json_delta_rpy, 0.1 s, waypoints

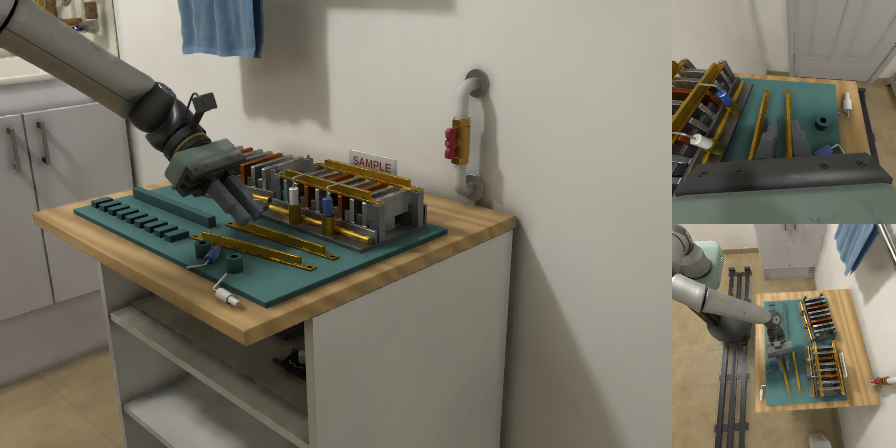R 496 -542 68, 20 -76 -62, -97 -25 0, 18. Base. Camera -59 -1367 400, 62 71 -34, 75 -66 -2

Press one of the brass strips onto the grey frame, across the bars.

{"arm": {"position": {"x": -6.2, "y": -5.6, "z": -13.0}, "rotation": {"roll": 0.0, "pitch": -0.3, "yaw": -1.8}}, "base": {"forward": 0.0, "left": -0.6, "turn_left": 0.0}}
